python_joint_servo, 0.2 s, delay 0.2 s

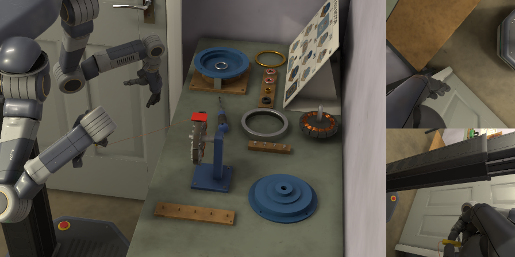R joints 85 45 -78 128 111 -111 -114, 228 -146 978, 23 54 -81, -91 40 1, 0, tips 19 36 106, 19 53 108, 7 46 62, -10 43 56, -22 41 51. L joints -42 -16 75 102 4 -101 -40, 188 423 743, -71 19 -68, -69 1 73, 96, tips 15 12 123, 21 -106 124, 4 -106 125, -12 -107 122, -28 -104 102. Torso joints 575. Base. Camera 719 -1451 2082, -14 78 -61, 99 17 0
right.servo_j([1.484, 0.791, -1.370, 2.236, 1.941, -1.935, -1.986])
right.gripper.move(0.000)
right.move_thumb(0.019, 0.036, 0.106)
right.move_index(0.019, 0.053, 0.108)
right.move_middle(0.007, 0.046, 0.062)
right.move_ring(-0.010, 0.043, 0.056)
right.move_little(-0.022, 0.041, 0.051)
left.servo_j([-0.727, -0.279, 1.309, 1.785, 0.063, -1.760, -0.699])
left.gripper.move(0.096)
left.move_thumb(0.015, 0.012, 0.123)
left.move_index(0.021, -0.106, 0.124)
left.move_middle(0.004, -0.106, 0.125)
left.move_ring(-0.012, -0.107, 0.122)
left.move_little(-0.028, -0.104, 0.102)
torso.move(0.575)
base.move(0.000, 0.000, 0.000)

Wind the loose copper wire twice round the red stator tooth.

right.servo_j([1.560, 1.135, -1.403, 2.022, 2.082, -1.801, -2.148])
right.move_thumb(0.020, 0.040, 0.105)
right.move_index(0.020, 0.049, 0.106)
right.move_ring(-0.011, 0.043, 0.056)
left.servo_j([-0.726, -0.279, 1.306, 1.781, 0.063, -1.756, -0.698])
torso.move(0.576)
